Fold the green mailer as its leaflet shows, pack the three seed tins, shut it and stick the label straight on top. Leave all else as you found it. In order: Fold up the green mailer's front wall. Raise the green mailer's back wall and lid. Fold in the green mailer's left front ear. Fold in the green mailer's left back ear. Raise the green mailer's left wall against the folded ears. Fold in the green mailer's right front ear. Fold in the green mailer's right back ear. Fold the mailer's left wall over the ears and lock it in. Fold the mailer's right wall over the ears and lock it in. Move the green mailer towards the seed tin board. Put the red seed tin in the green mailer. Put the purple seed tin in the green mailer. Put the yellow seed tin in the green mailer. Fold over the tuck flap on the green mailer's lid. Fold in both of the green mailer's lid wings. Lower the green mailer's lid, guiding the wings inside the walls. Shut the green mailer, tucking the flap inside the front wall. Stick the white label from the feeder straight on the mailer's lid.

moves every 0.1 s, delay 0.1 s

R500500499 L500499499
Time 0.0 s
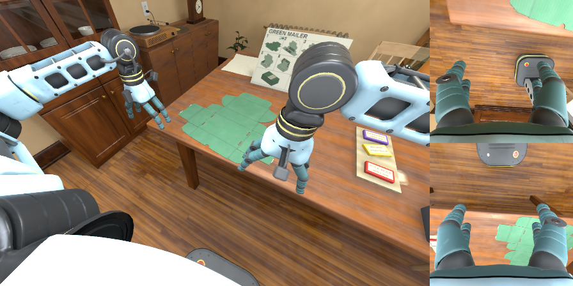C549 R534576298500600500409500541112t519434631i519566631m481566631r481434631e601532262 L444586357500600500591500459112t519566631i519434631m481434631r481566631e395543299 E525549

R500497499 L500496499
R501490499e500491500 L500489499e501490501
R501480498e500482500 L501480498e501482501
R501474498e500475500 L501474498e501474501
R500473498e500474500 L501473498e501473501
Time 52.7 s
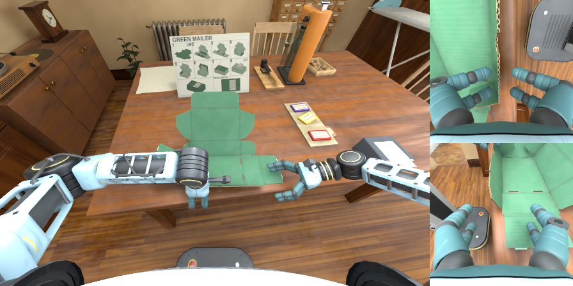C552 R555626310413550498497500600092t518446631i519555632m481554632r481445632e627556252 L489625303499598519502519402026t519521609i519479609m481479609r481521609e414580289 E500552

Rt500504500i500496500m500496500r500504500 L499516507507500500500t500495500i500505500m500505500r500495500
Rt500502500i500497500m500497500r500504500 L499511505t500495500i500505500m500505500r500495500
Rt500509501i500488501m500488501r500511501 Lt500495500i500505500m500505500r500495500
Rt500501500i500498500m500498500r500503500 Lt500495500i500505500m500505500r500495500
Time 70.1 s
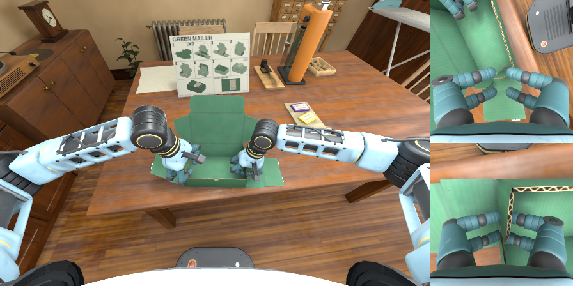C552 R529634324486599500401486500000t519493608i519508607m481507608r481493608e603563289 L480606313524596515462524411012t519514609i519486609m481486609r481515609e398569283 E500552

L463488513510519490500t500495500i500505500m500505500
L462490512510519490500t500495500i500505500m500505500r500495500
L462490513510520490500t500495500i500505500m500505500r500495500
L462492513509520490500t500496500i500505500m500505500
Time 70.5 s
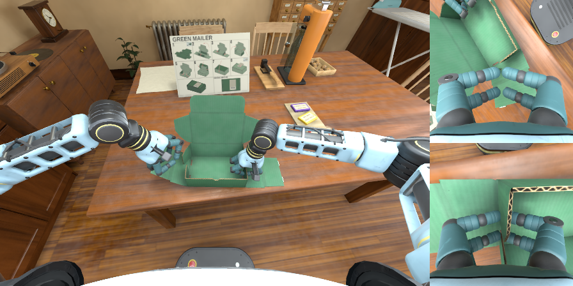C552 R529634324486599500401486500000t519493608i519508607m481507608r481493608e603563289 L468602318539590519447538425000t519507609i519491609m481492609r481509609e385564268 E500552

L462496512509520491500t500499500i500502500m500502500
L462501511510519491500t500498498i500503498m500503498r500498498
L462506511510519490500r500497498
L463511510510519490500
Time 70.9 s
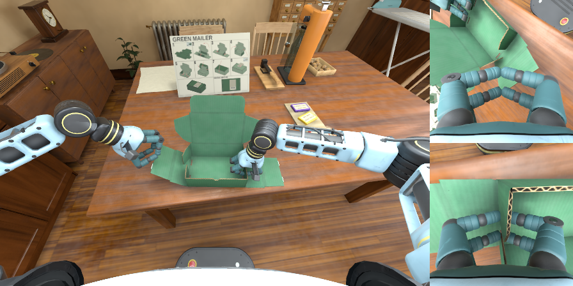C552 R529634324486599500401486500000t519493608i519508607m481507608r481493608e603563289 L455600322553583517436553444000t519506609i519493609m481494609r481507609e378557254 E500552

L465517509510520490500t500498499
L469523507510520491500
L473528505510520491500r500498499
L480532503510520491500
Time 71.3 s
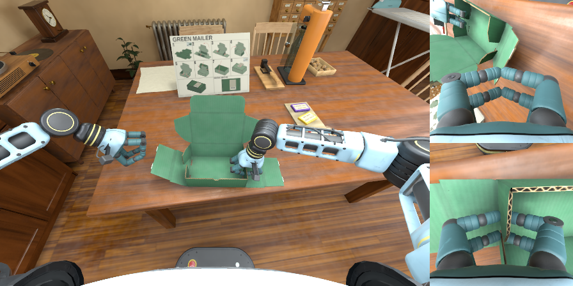C552 R529634324486599500401486500000t519493608i519508607m481507608r481493608e603563289 L443606325566574513433566466000t519506609i519493609m481494609r481507609e376555249 E500552

L487536502510520491500t500499499
L494537501510519491500e508522516
L500537500510519491500i500502499m500502499e510524518
L503533499508515493500
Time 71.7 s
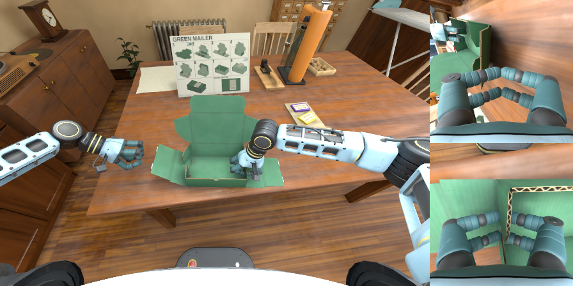C552 R529634324486599500401486500000t519493608i519508607m481507608r481493608e603563289 L439618326576565504436576489000t519506609i519493609m481494609r481507609e378561252 E500552

L505528499505509496500
L507519499502504498500t500501499i500499499m500499499r500501499
L511507499501501497500t500510502i500491502m500491502r500509502
L513495499500500497500t500519503i500481503m500481503r500518503
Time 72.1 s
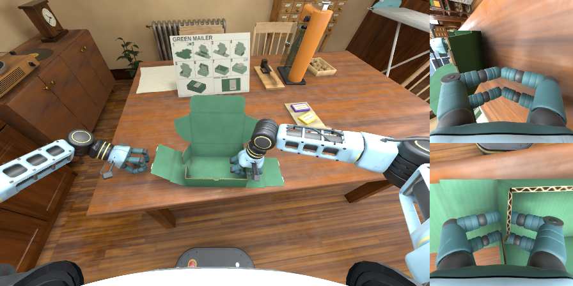C552 R529634324486599500401486500000t519493608i519508607m481507608r481493608e603563289 L440627326580560499440580501000t519507609i519492609m481493609r481508609e381568256 E500552

L513486499t500521504i500479504m500479504r500520504
L512481499i500485502m500484502
L512480499
L513480499t500502500
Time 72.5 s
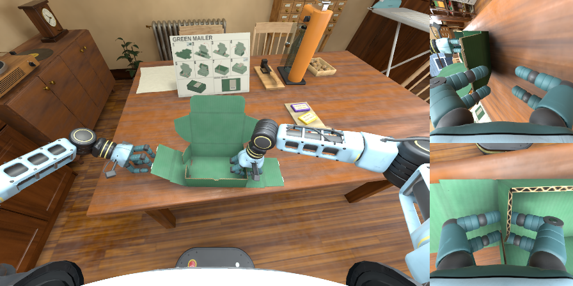C552 R529634324486599500401486500000t519493608i519508607m481507608r481493608e603563289 L444623326582558499442582500039t519528613i519473613m481473613r481527613e381568256 E500552

L515481499i500499500m500499500r500501500
R501504498 L517482499
R501506497 L519485499
R501508497 L521489499
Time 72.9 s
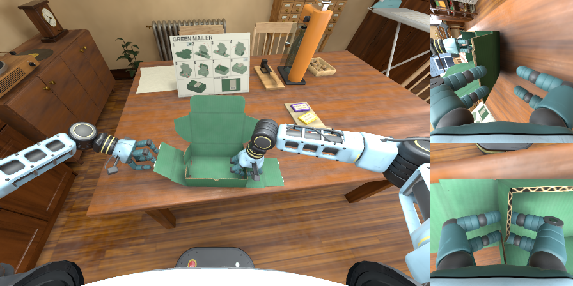C552 R529634324486599500401486500000t519493608i519508607m481507608r481493608e603563289 L449617326581558499442581500041t519529613i519472613m481472613r481528613e380566256 E500552

R501510497 L524495499
R501511497 L526500499
R501515498 L529504498
R501515498 L525505499
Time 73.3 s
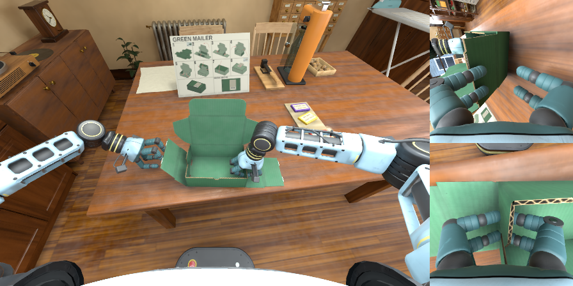C552 R529636323486599500401486500000t519493608i519508607m481507608r481492608e603564289 L457615326582558499442582500041t519529613i519472613m481472613r481528613e381567258 E500552

R501512499
Ri500496499m500494496r500503500
hold
L501500500
hold
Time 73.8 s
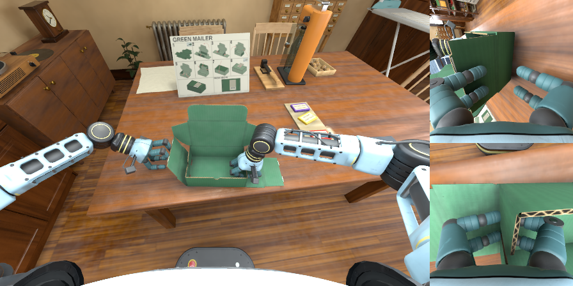C552 R529638323486599500401486500000t519494607i519508608m481507607r481493607e603565290 L462617326582558499442582500041t519529613i519472613m481472613r481528613e383569260 E500552

L501500500
hold
L502500501
hold
Rt500501501i500495497m500494495r500502501
Rt500502499m500496498r500504498 L501500500
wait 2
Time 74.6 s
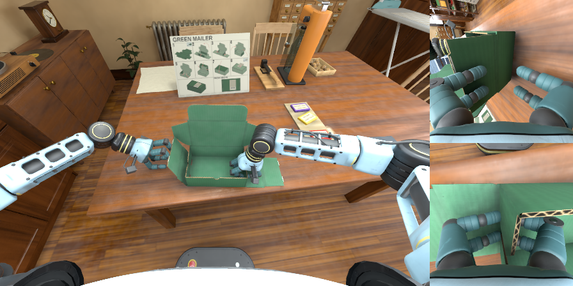C552 R529638323486599500401486500000t519494607i519508607m481507607r481493607e603565290 L463617326582558499442582500041t519529613i519472613m481472613r481528613e383570261 E500552

R500501500t500503500i500493497m500494497r500506498 L508503499
R501496500t500507496i500487491m500488491r500511492 L515505499e503502505
R501496500t500511492i500482484m500482484r500517485 L521507498500499500500
R501497499t500511491i500482483m500482483r500517484 L522507498
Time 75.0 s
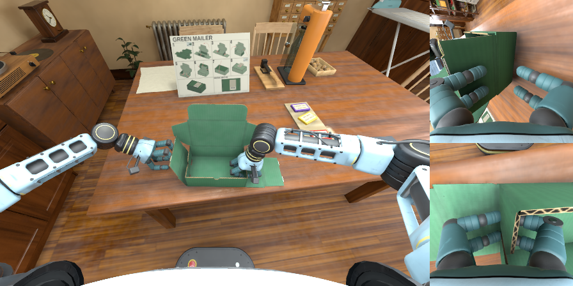C552 R529637323486599500401486500000t519494607i519507608m481506607r481493607e603565289 L466618326582558499442582500041t519529613i519472613m481472613r481528613e384570261 E500552

L525504497501499501500
L528501497501500503500
R500499499 L530499498501500504500
L529499499500500506500
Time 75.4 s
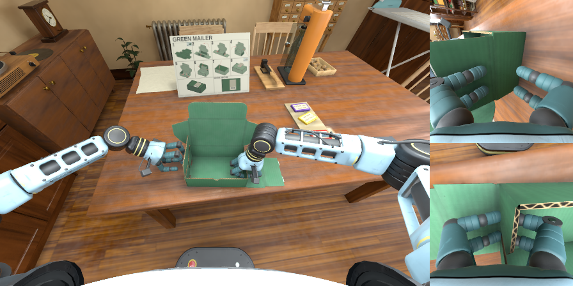C552 R529637323486599500401486500000t519494607i519507608m481506607r481493607e603564289 L474619325581559500441581500041t519529613i519472612m481472612r481528613e385572263 E500552

L523502499500500510500
L515505498500500516500
L509507498500500520500
L506508499501500522500i500498502m500498502
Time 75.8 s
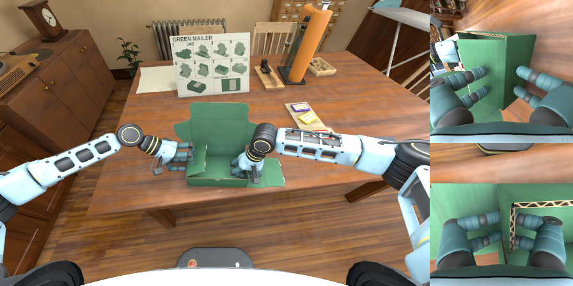C552 R529637323486599500401486500000t519494607i519507608m481506607r481493607e603564289 L481620325573569499431573500040t519529613i519473612m481473612r481528613e389573269 E500552

L504509499501500523500i500498502
L503510500501500524500e517492526
L502510499500499525500m500499501
L502510500500499525500
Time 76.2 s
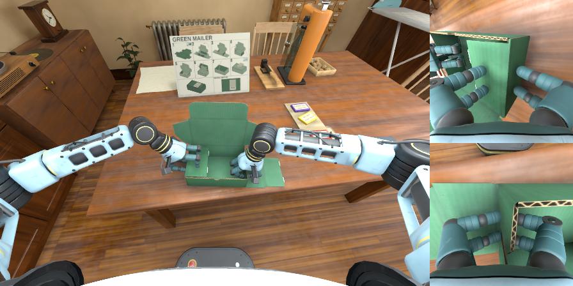C552 R529637323486599500401486500000t519494607i519507608m481506607r481494607e603564289 L482624325552585499415552501042t519529613i519471613m481471613r481528613e393571276 E500552

L502511499501500524500
L502512499501500524500
L501513499500500524500
L500514500500500524500i500500499
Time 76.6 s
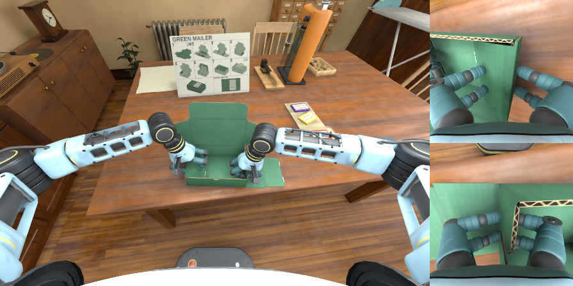C552 R529637323486599500401486500000t519494607i519507608m481506607r481493607e603564289 L482628325526597500403526500042t519529613i519471614m481471613r481528613e400569285 E500552

L500515500501500524500i500501499
L499515499501500523500t500497497i500499500r500497497
L498511499501500516500i500499500
L497507499t500500501i500499501r500500499
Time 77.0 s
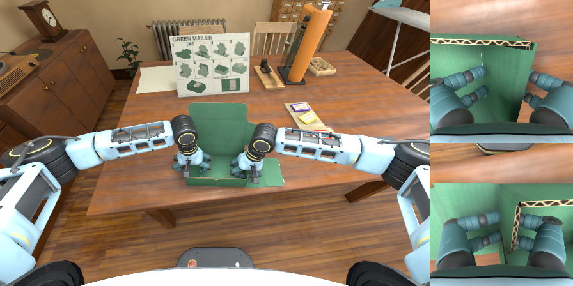C552 R529637323486599500401486500000t519494607i519507608m481506607r481494607e602564289 L481633325499600500400499500040t519527611i519471613m481471613r481527612e411569292 E500552

L496504499t500495499i500512495m500512495r500491497
L496503499t500488495i500522488m500522488r500482491
L495502499t500488493i500520489m500520489
L496501499500500500500t500486490i500516488m500517487r500481487
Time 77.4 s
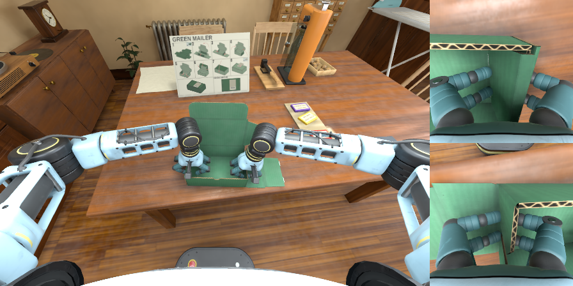C552 R529637322486599500401486500000t519494607i519507608m481506607r481493607e603564289 L479634325494600500400494500021t519520609i519483608m481482609r481519608e414570294 E500552

L496501499t500488492i500512492m500513491r500483489
L497501499t500490494i500509494m500510493r500486491
Ri500482482r500517485 L497501499t500490495i500509497m500509496r500487494
L497501499m500509496
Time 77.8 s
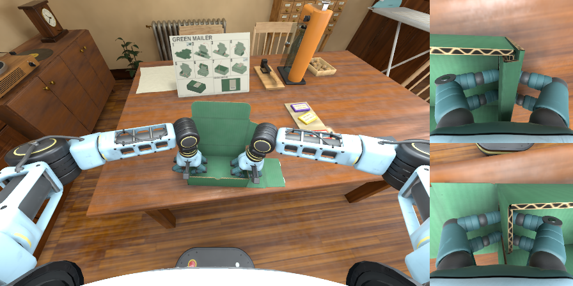C552 R529637322486599500401486500000t519494607i519507608m481506607r481493607e603564289 L478635325494600500400494500004t519512606i519491603m481490603r481510603e412570293 E500552

L497502499t500492494i500509496m500510495r500488493
L497502499m500511493r500488491
Lt500492493i500510493r500487490
Lm500512492
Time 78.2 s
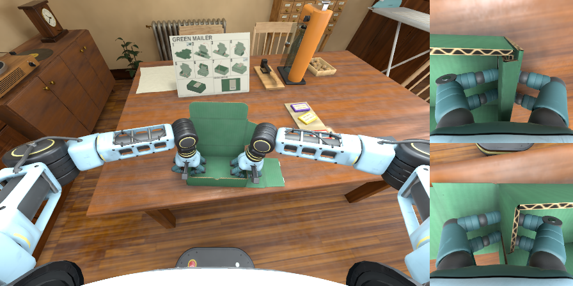C552 R529637323486599500401486500000t519494607i519507608m481506607r481494607e603564289 L477636325494600500400494500003t519510606i519491605m481490605r481509605e412570292 E500552

Lt500491492i500511493r500486489
Lm500513491r500486488
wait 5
R500498499
hold
hold
Lt500491491i500511494m500512492r500486487
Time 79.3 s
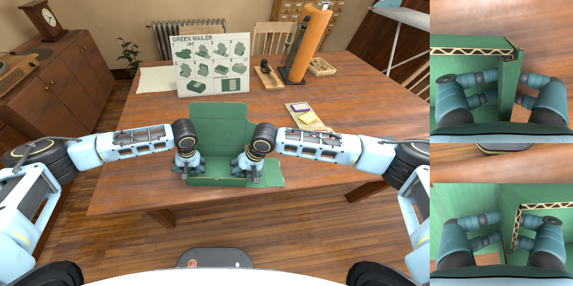C552 R529637322486599500401486500000t519494607i519507608m481506607r481494607e603564289 L477636325495600500400495500003t519510606i519491605m481490605r481509605e411570292 E500552

hold
L499500499500500499500t500493494i500508496m500509495r500489491
L500500498500500493500t500497498i500503498m500503498r500496497
L500499498499500486500t500501500i500499500m500499500r500501500
L500499499499500481500t500503500i500497500m500497500r500503500
L500498500499500479500
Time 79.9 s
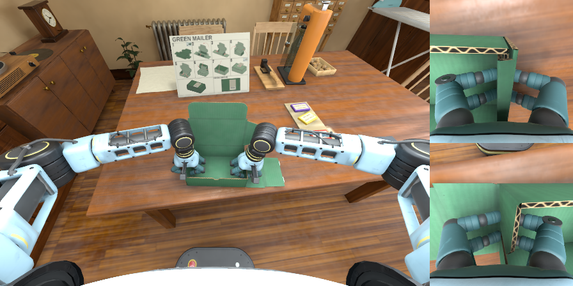C552 R529637322486599500401486500000t519494607i519507608m481506607r481494607e602564289 L477636325501600500400501500005t519511607i519490605m481489606r481510605e408570290 E500552

L501499499500500478500
L501498499500500477500t500501500r500501500
L501498499500500477500i500500499m500500499
L501498500500500479500
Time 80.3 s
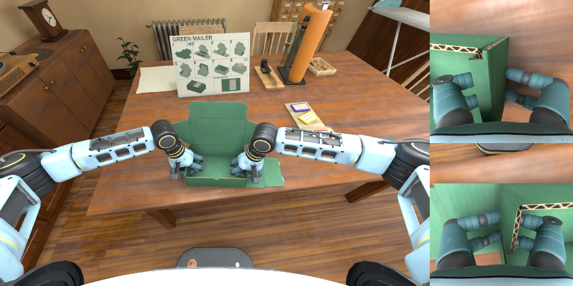C552 R529636322486599500401486500000t519494607i519507608m481506607r481494607e603564289 L478635325526596499404526500010t519513606i519487606m481486606r481512605e400572283 E500552

L500502500500500485500
R500500499 L500505500e495501494
L501507500m500501499
L502507500i500501499
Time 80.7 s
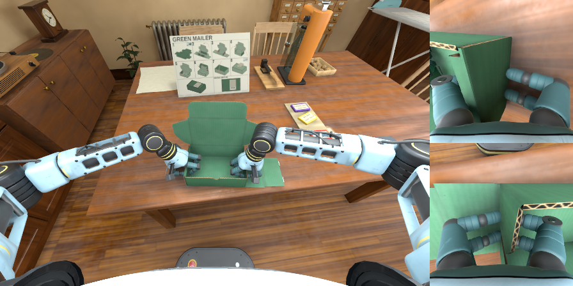C552 R529636323486599500401486500000t519494607i519507608m481506607r481494607e603564289 L479636325544590499410544500011t519514606i519487606m481486606r481513605e396573278 E500552

L503508499i500501499m500501499
L503509499
L503510499i500501499
L503511499
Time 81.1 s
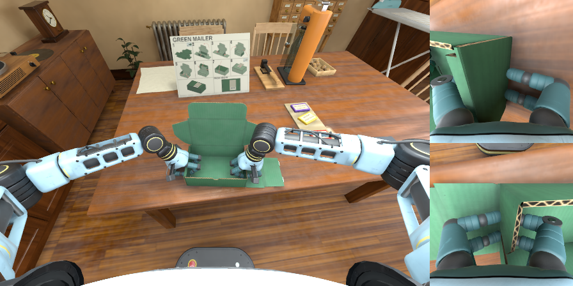C552 R529637323486599500401486500000t519494607i519507608m481506607r481494607e603564290 L479636326545589500411545500011t519514606i519487605m481486605r481513604e396573279 E500552

L503511499i500501499r500500501
Ri500482481r500517486 Lt500499500m500501500
Li500501500
hold
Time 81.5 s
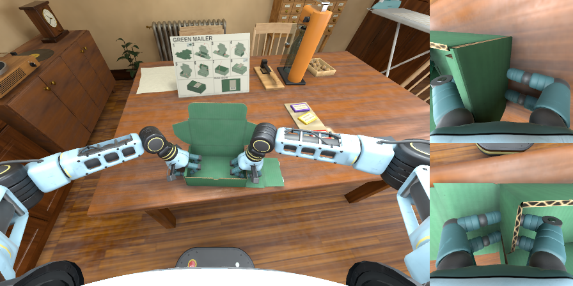C552 R529637323486599500401486500000t519494607i519507608m481506608r481494607e603565290 L479637326545589500411545500011t519514606i519487604m481486605r481513604e396574279 E500552

hold
Rt500506496i500490491m500490492r500509493 Lr500499502
Rt500501500i500501500m500500499r500500499
Rt500498500i500502500m500502500r500498500
Rt500496500i500504500m500504500r500496500 Li500501501m500501501
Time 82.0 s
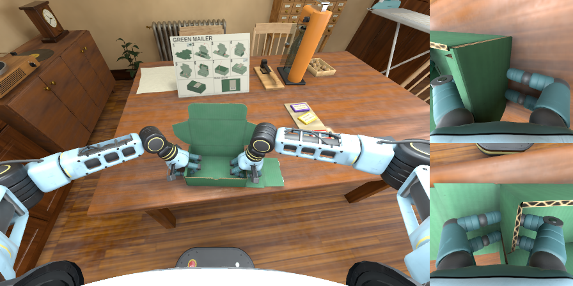C552 R529637323486599500401486500000t519494607i519509609m481507608r481492608e603565290 L479637326545590501410545500011t519514606i519488604m481487605r481513605e396574279 E500552

Rt500489500i500509499m500511499r500490500
Rt500486501i500512500m500513500r500487501 Lt500499500
Rt500491501i500508500m500509500r500491500 Lm500501500r500498501
Rm500504501r500496501
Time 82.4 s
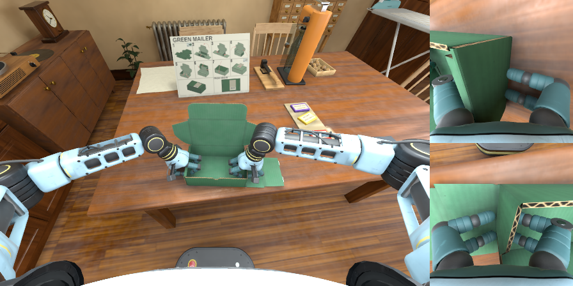C552 R529637323486599500401486500020t519482608i519518609m481518608r481482608e603565290 L479637326544590501410544500010t519514606i519488605m481487606r481513605e396574280 E500552

Rt500500501r500498501
Rr500499501
Li500501499m500501499
Lr500498500
hold
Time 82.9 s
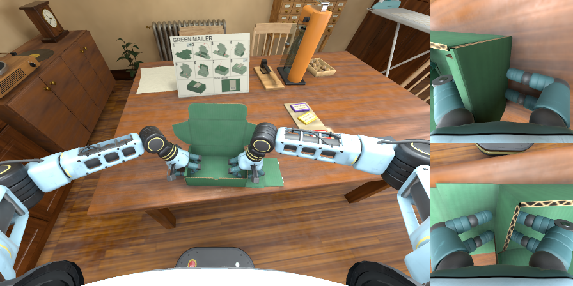C552 R529637323486599500401486500023t519481609i519520609m481520609r481480609e603564290 L479637326544590501410544500011t519514606i519487605m481487606r481513605e396573280 E500552

Lt500498499
hold
Li500500499r500497500
hold
Rr500500501 Lt500498500
R501501501
hold
Li500501500m500500499
Lt500498499
R500501501
Li500501500
R500501501501500500500r500499501 Lm500501500r500497499
R500499505506500499500 L501509500499501499500
R499497509511502498500 L500508501499502499500
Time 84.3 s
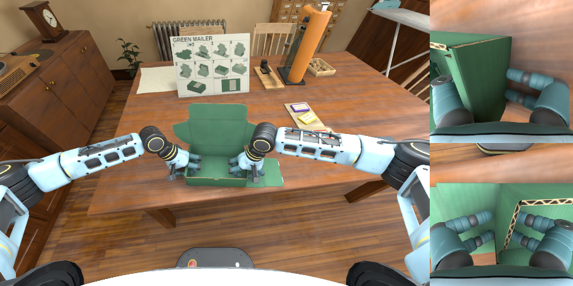C552 R529637324486599500401486500023t519481609i519520609m481520609r481481609e603565290 L479637326544590501410544500011t519514606i519487605m481486605r481513605e396574280 E500552

R499495512516503497500r500499500 L498506502
R497494512516503497500r500500499 L497506503499502499500
R495494513512502498500e495495505 L497506503t500499499r500497499
R491496514 Lm500501500
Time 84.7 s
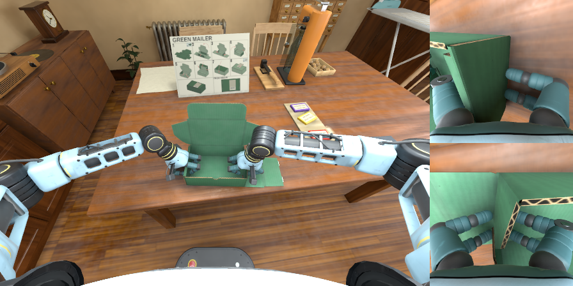C552 R528635327489598516401489500023t519481609i519520609m481520609r481480610e603564290 L479637326544590500410544502010t519513606i519487605m481486605r481512605e396573280 E500552

R484498511
R477499507t500499500
R473500504 Li500502499
R471500504t500502499r500501500 Lt500500499m500502500
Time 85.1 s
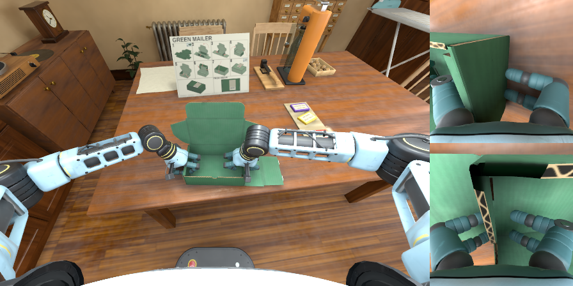C552 R524634331490597521401490501026t519478610i519520609m481520609r481480609e599563293 L478637327544590500410544502010t519513606i519487605m481486605r481512605e396573279 E500552

R474500506t500504498i500496499m500496498r500504498
R480500509t500503498i500495498m500494497r500506497 L501506499t500500499i500502499
R488500508t500503498i500494498m500494497r500507497 Lt500500499m500501500r500498499
R494498505t500502499i500498499m500498499r500504499 Lr500498498
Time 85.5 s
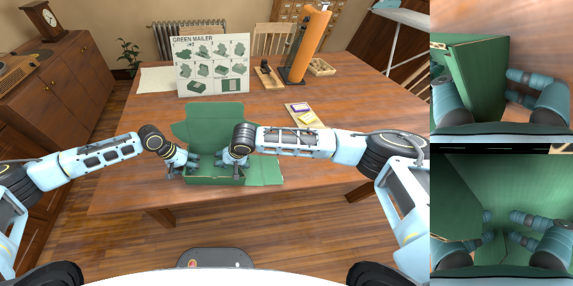C552 R515634333490597521401490501020t519481608i519517608m481517608r481481608e591565297 L478637327544590500410544502010t519514606i519487605m481487606r481512605e396573279 E500552

R501490498t500501500i500501500m500501500r500501500
R506482493t500500501i500502501m500502501r500498501 Lt500499500i500502499
R510476492t500498501i500503501m500504502r500497501 Lt500499500r500498498
R513474495t500496501i500505501m500506502r500495501 L501505499t500505501i500497500m500495500r500504500
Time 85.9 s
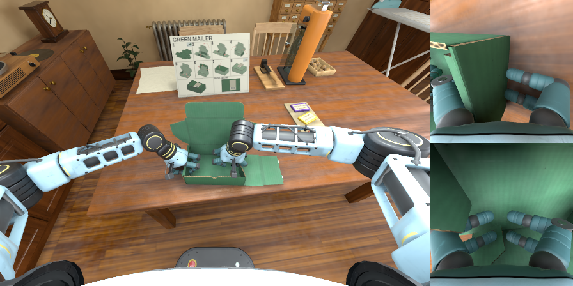C552 R515631333490597521401490501017t519482608i519516607m481516607r481484607e591564297 L478637327545589500411545502011t519514606i519487605m481487606r481512605e396573279 E500552

R518468497t500495501i500506502m500507502r500494502 L501502499499501503500t500508502i500494502m500493502r500507502
R523464498500500501500i500505501r500494501 L500499499499500506500t500509503i500492504m500491503r500509504
R532465496499499505500t500497501r500495501 L500496499500500509500t500510503i500493504m500493503r500506504
R540470495497499511500t500499500r500498500 L499493499501500509500t500510503i500496502m500497502r500504503
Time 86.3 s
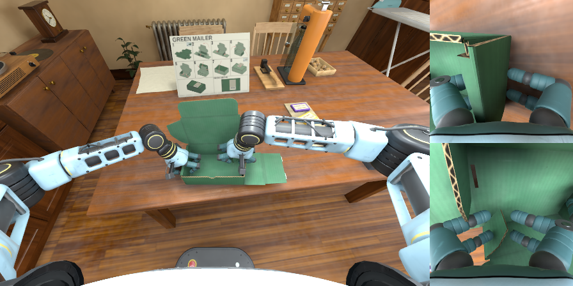C552 R520621331489597521401489500027t519478609i519521609m481522609r481479609e598559294 L478637326542591499409542502017t519517607i519483607m481481607r481517606e397573280 E500552

R548481493496498516500i500501500e551492453 L500491498501501510500t500507503i500498501m500500501
R553492492495498520500e550495444 L500489498501500510500t500506502i500497500m500499500r500503501
R555500491495498521500e545495440 L501483498500500512500t500499500
R555503491495498522500 L500476499501500514500t500498499
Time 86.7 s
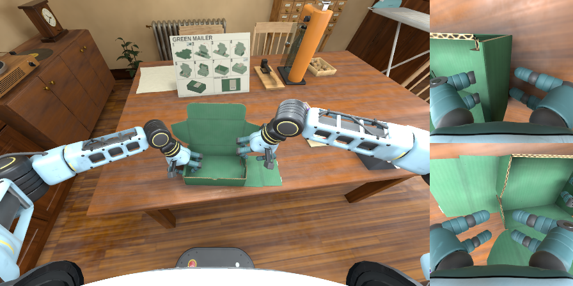C552 R535613329473595517404473499030t519477609i519523609m481523609r481476609e614556279 L478634326532595499405532503031t519526610i519479609m481478609r481521609e399571282 E500552

R555504490495498522500 L500470499501500516500t500497499
R554505491495498522500 L499469498501500517500
R553510491495498522500 L500468498500500517500
R550516492495498522500 L500470497500499516500
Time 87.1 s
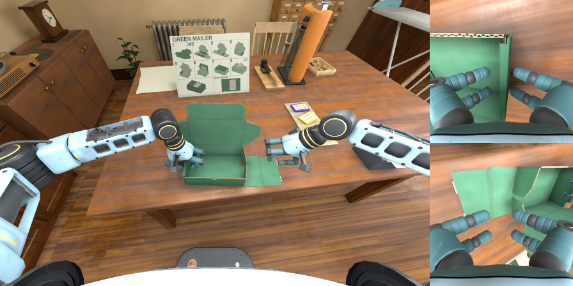C552 R553614326449586510414449500030t519477609i519523609m481523609r481476609e626554260 L477625326515599500401515502031t519523609i519477609m481477609r481523609e403567288 E500552

R543524494495497522500 L501479497500492511500
R535530495496497520500 L502489495500485506500
R524531497498498515500 L503496494500479502500
R515528497499499508500 L504497493500477501500e504498503
